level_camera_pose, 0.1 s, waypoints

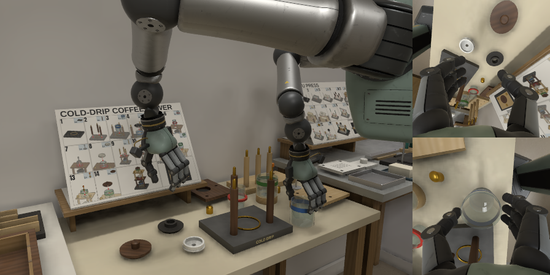R 300 390 921, 14 99 9, 52 0 -85, 77, tips 0 -47 145, 23 46 146, 0 48 147, -23 46 146. L -108 272 791, 15 98 15, -84 4 55, 60, tips 0 41 145, 23 -37 147, 0 -37 147, -23 -37 147. Base. Camera 466, 0 20 98, 100 1 0
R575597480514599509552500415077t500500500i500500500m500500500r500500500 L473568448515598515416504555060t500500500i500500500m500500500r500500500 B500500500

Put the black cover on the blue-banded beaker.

R575597480515598509553500415055t500502500i500491500m500491500r500491500 L473572452511598514406506533053t500495500i500503500m500503500r500503500 B500499500
